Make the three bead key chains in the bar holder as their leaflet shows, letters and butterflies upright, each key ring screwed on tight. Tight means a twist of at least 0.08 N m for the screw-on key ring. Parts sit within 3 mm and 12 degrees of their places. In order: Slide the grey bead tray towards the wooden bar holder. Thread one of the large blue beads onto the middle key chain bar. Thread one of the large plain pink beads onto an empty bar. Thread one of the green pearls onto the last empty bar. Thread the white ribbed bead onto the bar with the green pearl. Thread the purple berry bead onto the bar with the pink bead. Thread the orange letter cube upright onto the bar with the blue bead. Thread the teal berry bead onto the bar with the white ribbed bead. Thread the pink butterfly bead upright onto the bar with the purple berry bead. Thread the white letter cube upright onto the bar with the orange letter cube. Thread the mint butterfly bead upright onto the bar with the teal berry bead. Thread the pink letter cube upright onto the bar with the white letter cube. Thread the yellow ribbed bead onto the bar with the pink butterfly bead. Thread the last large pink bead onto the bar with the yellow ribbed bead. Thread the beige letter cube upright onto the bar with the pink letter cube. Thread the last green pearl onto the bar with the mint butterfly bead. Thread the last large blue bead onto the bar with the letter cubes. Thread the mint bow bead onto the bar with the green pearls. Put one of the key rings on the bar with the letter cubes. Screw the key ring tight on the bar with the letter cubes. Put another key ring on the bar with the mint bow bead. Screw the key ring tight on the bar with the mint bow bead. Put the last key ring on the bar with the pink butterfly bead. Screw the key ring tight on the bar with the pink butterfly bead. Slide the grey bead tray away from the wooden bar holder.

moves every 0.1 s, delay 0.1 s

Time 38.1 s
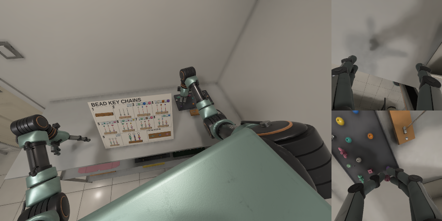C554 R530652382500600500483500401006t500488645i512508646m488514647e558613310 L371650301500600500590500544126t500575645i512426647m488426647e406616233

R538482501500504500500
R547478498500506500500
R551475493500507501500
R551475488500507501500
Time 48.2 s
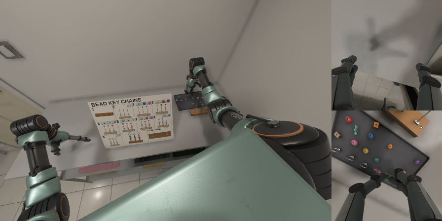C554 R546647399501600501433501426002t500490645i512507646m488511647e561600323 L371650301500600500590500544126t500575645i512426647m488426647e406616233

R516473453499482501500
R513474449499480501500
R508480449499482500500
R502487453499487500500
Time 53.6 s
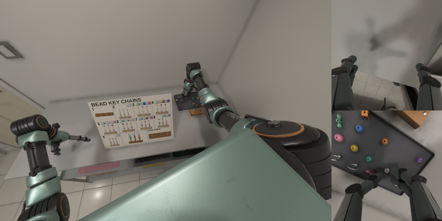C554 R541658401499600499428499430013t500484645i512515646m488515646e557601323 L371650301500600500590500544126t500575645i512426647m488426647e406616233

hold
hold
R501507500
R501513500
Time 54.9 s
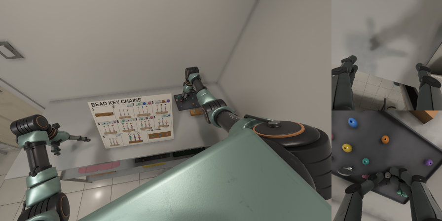C554 R541664401500600500428500430013t500484645i512515646m488515646e555601323 L371650301500600500590500544126t500575645i512426647m488426647e406616233

Rt500504500m500495500
Rt500504500i500495500m500495500
Rt500504500i500495500m500495500
Rt500499500i500495500m500495500
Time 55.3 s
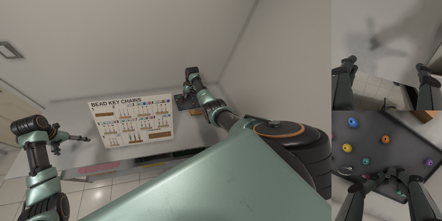C554 R541664401500600500428500430005t500488645i512510647m488510647e555601323 L371650301500600500590500544126t500575645i512426647m488426647e406616233

Rt500501499i500499499m500498499
Rm500499499
Rt500503499
hold
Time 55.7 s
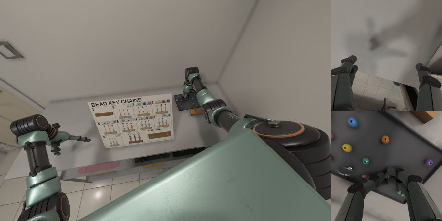C554 R541664401501600500428500430004t500488645i512509646m488509647e555601323 L371650301500600500590500544126t500575645i512426647m488426647e406616233

R500497498
R500489498
R500482499
R500486499
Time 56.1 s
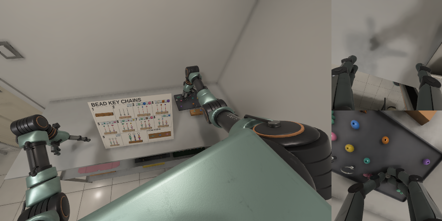C554 R541661401501600500428500430004t500488645i512509646m488510647e556601322 L371650301500600500590500544126t500575645i512426647m488426647e406616233

hold
hold
R500499499
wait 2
R503489488500498500500
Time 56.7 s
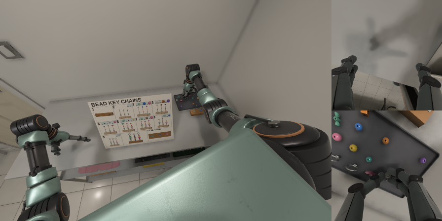C554 R541659401501600500428500430004t500488645i512509646m488510647e556601323 L371650301500600500590500544126t500575645i512426647m488426647e406616233

R507479477500495500500
R511471466500489500500
R513467460500484501500
R514464455499481501500
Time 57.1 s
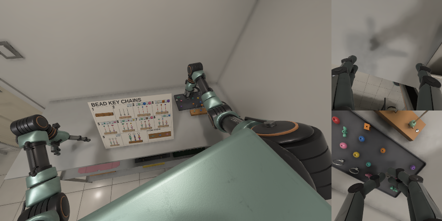C554 R543652393501600500434501425004t500488645i512509646m488510647e564606316 L371650301500600500590500544126t500575645i512426647m488426647e406616233

R514463453499479500500
R513469455499482500500
R512479460499488500500
R509493472499493500500
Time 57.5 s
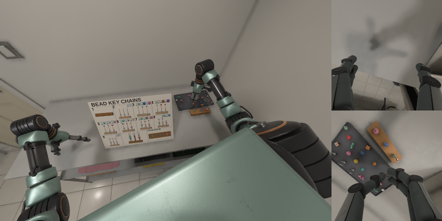C554 R549637374500600501458501409004t500488645i512509646m488510647e584606307 L371650301500600500590500544126t500575645i512426647m488426647e406616233

R505505485
R501507494499499501500
R500503498
R501500499499500500500
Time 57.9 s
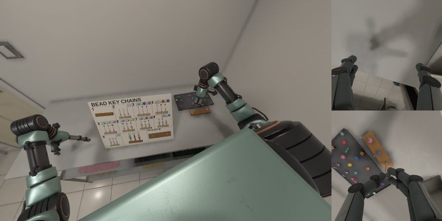C554 R551637366500600501464501407004t500488645i512509646m488510647e593603303 L371650301500600500590500544126t500575645i512426647m488426647e406616234

hold
hold
R502501501
R503504503
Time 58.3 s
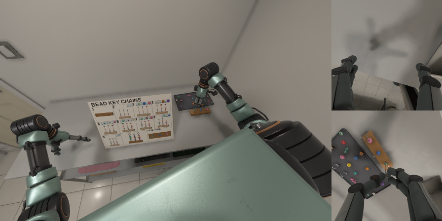C554 R551637366500600500464500407004t500488645i512509646m488510647e593603303 L371650301500600500590500544126t500575645i512426647m488426647e406616234

R502505502
R501504500
R501502499
hold
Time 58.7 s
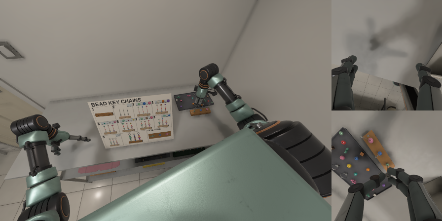C554 R552640367500600500464500407004t500488645i512509646m488510647e592604303 L371650301500600500590500544126t500575645i512426647m488426647e406616233

hold
R500509499
R500519499
R500527498
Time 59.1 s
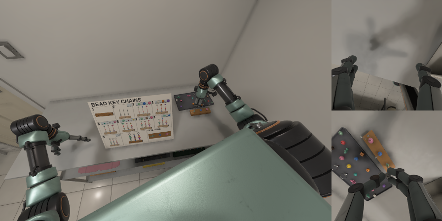C554 R552642367500600500464500407004t500488645i512509646m488510647e592604302 L371650301500600500590500544126t500575645i512426647m488426647e406616234

R500529498
R500524499501500500500
R500517499
R500509498
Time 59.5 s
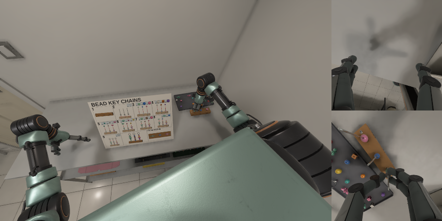C554 R552653367500600500464500407004t500489645i512509646m488510647e589609298 L371650301500600500590500544126t500575645i512426647m488426647e406616233

hold
hold
hold
Rt500501500i500499500m500499500
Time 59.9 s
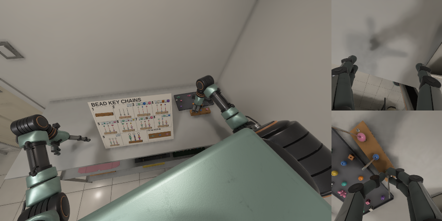C554 R552656367500600500464500407004t500489645i512509646m488510647e589610297 L371650301500600500590500544126t500575645i512426647m488426647e406616234

Rt500499500i500501500m500501500
Rt500498500i500502500m500502500
Rt500496500i500504500m500504500
hold
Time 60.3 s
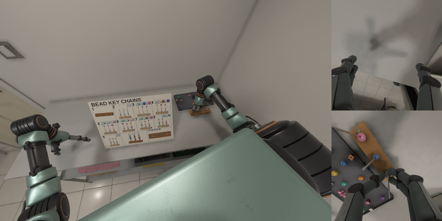C554 R552656367500600500464500407006t500487645i512510646m488511647e589610297 L371650301500600500590500544126t500575645i512426647m488426647e406616234

Rt500498500i500503500m500503500
Ri500502500
hold
hold
R500486499
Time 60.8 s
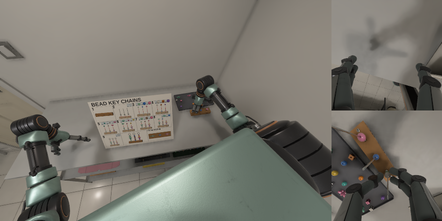C554 R552656367500600500464500407012t500485645i512514647m488514647e589610297 L371650301500600500590500544126t500575645i512426647m488426647e406616234

R500471499
R500458499
R500455500
R498467506500499500500
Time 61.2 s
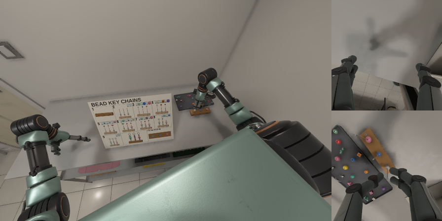C554 R552642367500600501464501407013t500485645i512514647m488515647e592606301 L371650301500600500590500544126t500575645i512426647m488426647e406616234

R495484513500497500500
R487500522500493500500
R478512527500488500500
R467522525500484500500
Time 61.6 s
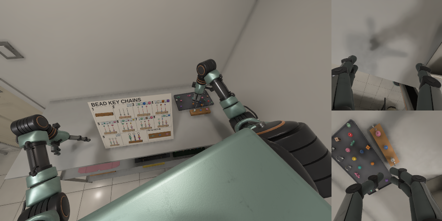C554 R548638375500600500471500404013t500485645i512514647m488515647e585605307 L371650301500600500590500544126t500575645i512426647m488426647e406616234

R462529518500483499500
R464532509501485499500
R469532502501488500500
R481527498501493500500
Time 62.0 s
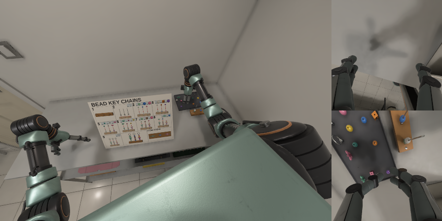C554 R533650382500600500494500400013t500485645i512514647m488515647e563612310 L371651301500600500590500544126t500575645i512426647m488426647e406616233

R492521498
R498512499
R500504499
hold
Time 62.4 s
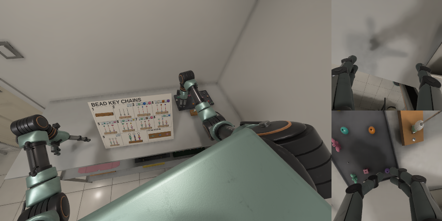C554 R529658381500600500498500400013t500485645i512514647m488515647e557614308 L371650301500600500590500544126t500575645i512426647m488426647e406616233

hold
R500505499
R500512500
R501514500
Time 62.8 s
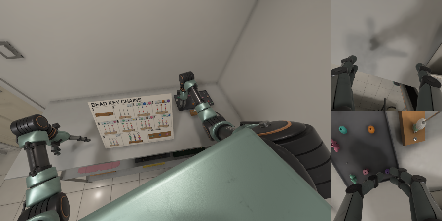C554 R529660381500600500497500400013t500485645i512514647m488515647e557614308 L371650301500600500590500544126t500575645i512426647m488426647e406616233

R501510499
hold
R500500499
hold
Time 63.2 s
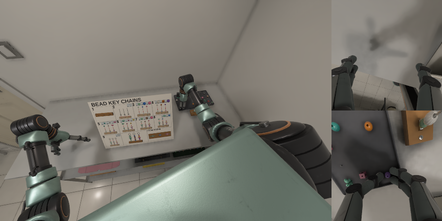C554 R529664382500600500497500400013t500485645i512514647m488515647e557615307 L371650301500600500590500544126t500575645i512426647m488426647e406616233

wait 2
Rt500504500i500496500m500495500
Rt500505500i500495500m500494500
Rt500505500i500495500
Rt500505500i500495500m500494500
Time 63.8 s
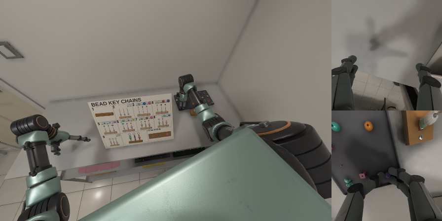C554 R529664382500600500497500400006t500488645i512511647m488511647e557615307 L371650301500600500590500544126t500575645i512426647m488426647e406616233

Rt500500499i500495500m500497500
Rt500502499i500498499m500498499
R501498499i500499499
R501490499i500500499
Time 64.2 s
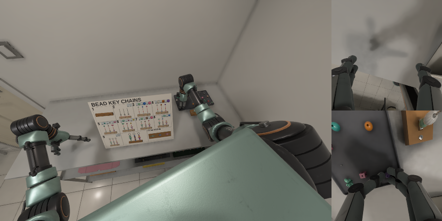C554 R529664382500600500498500400003t500488646i512509647m488509647e557615307 L371650301500600500590500544126t500575645i512426647m488426647e406616233

R500482499
R500486499
R500494499
hold
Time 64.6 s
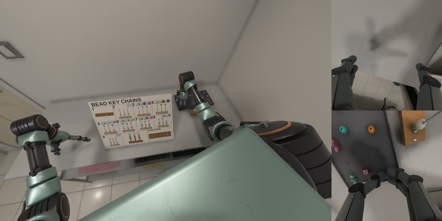C554 R529659382500600500498500400004t500489646i512510647m488509647e557614308 L371650301500600500590500544126t500575645i512426647m488426647e406616233

hold
hold
hold
R500499500
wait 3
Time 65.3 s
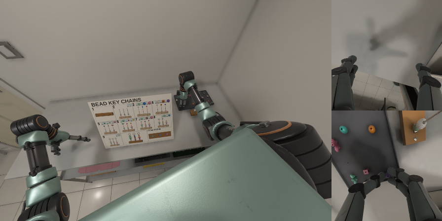C554 R529659382500600500497500400004t500489646i512510647m488509647e557614308 L371650301500600500590500544126t500575645i512426647m488426647e406616233

R512492501500501500500
R525484504500503500500
R537477503500507500500
R545472500500510500500
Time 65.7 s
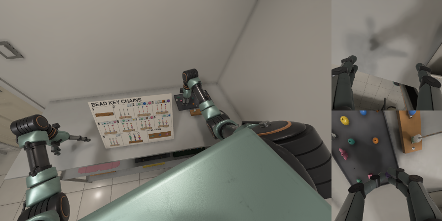C554 R536655383500600500494500400004t500489646i512510647m488509647e562613309 L371651301500600500590500544126t500575645i512426647m488426647e406616233

R549469495500512500500
R549469490500513501500
R549470485500513501500
R548472481500512500500
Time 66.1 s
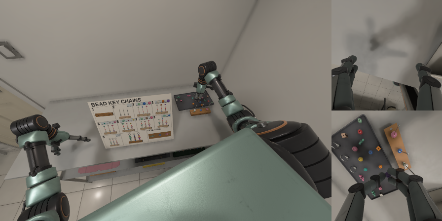C554 R557642380500600501476501403003t500489646i512510647m488509647e583605309 L371650301500600500590500544126t500575645i512426647m488426647e406616233

R541480478499509500500
R532488478499506500500
R519499484
R508507492
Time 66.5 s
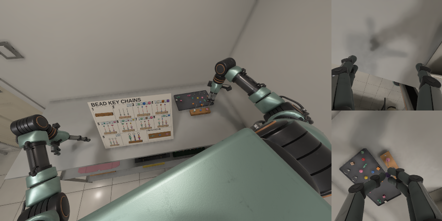C554 R573635372501600500464501407003t500489646i512510647m488509647e609585303 L371650301500600500590500544126t500575645i512426647m488426647e406616234

R503507497
hold
R500499498
hold
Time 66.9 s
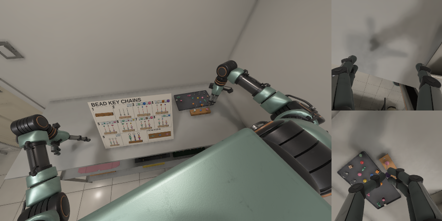C554 R574638371500600500464500407003t500489646i512510647m488509647e613581301 L371650301500600500590500544126t500575645i512426647m488426647e406616233

R501499498
R503501499
R504503500
R503504500
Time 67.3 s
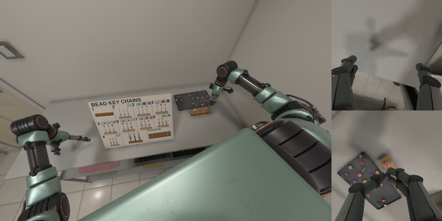C554 R575638371500600500464500407003t500489646i512510647m488509647e613581301 L371650301500600500590500544126t500575645i512426647m488426647e406616234

R501504499
R500502498
hold
hold
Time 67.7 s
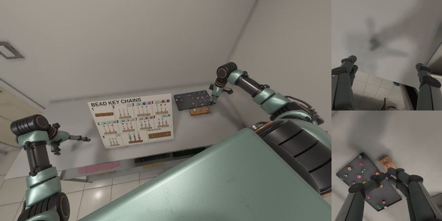C554 R575640371500600500464500407003t500489646i512510647m488509647e612582301 L371650301500600500590500544126t500575645i512426647m488426647e406616234

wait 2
R500508499
R500518499
R500525499
R500527499
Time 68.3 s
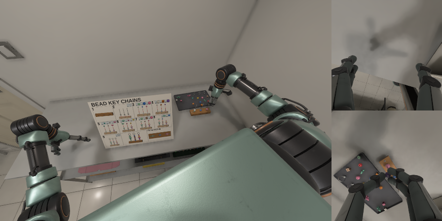C554 R575644371500600500464500407003t500489646i512510647m488509647e611585300 L371650301500600500590500544126t500575645i512426647m488426647e406616234

R499522498
R499515498
R500508498
hold
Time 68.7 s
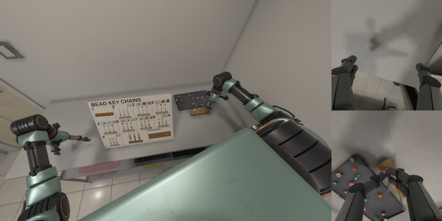C554 R575654371500600500464500407003t500489646i512510647m488509647e607593298 L371650301500600500590500544126t500575645i512426647m488426647e406616233

hold
hold
Rt500501500m500499500
Rt500501500i500499500m500499500
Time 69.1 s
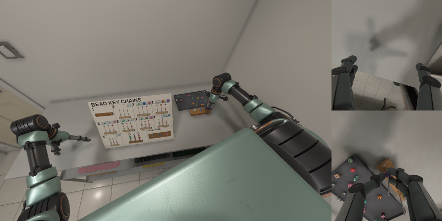C554 R575655371500600500464500407003t500489646i512510647m488509647e607593298 L371650301500600500590500544126t500575645i512426647m488426647e406616234

Rt500498500i500502500m500502500
Rt500497500i500503500m500503500
Rt500496500i500504500m500504500
hold
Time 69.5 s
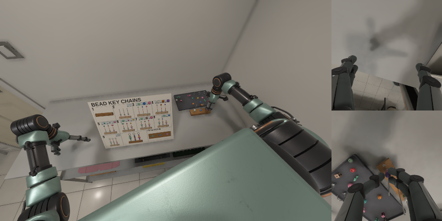C554 R575655371500600500464500407008t500487646i512511647m488511647e607593298 L371650301500600500590500544126t500575645i512426647m488426647e406616234

Rt500499500m500503500
hold
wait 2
R500484499
R500469499500501500500
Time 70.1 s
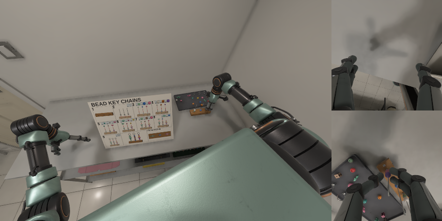C554 R575655371500600500464500407012t500485646i512514647m488515647e607593298 L371650301500600500590500544126t500575645i512426647m488426647e406616234

R500457499500505500500
R499455500500512500500
R498468503500525500500
R497484506500537501500
